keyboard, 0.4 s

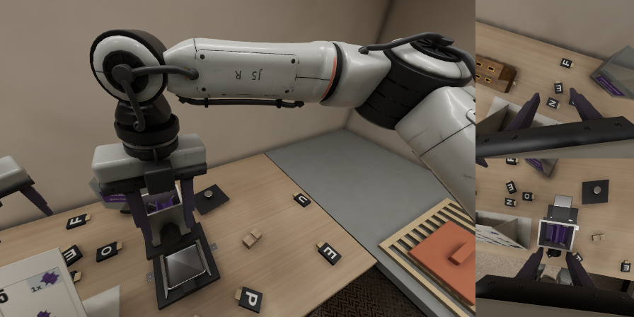R -124 293 194, -9 100 -4, 89 10 44, 58. L -483 359 243, -26 95 18, 59 0 81, 78. Base. Camera 562, 0 59 80, 100 0 0

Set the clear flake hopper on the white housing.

R> d37 r55 w24 i6 e1 j2 L> d28 r15 w40 i3 e15 j3 z39
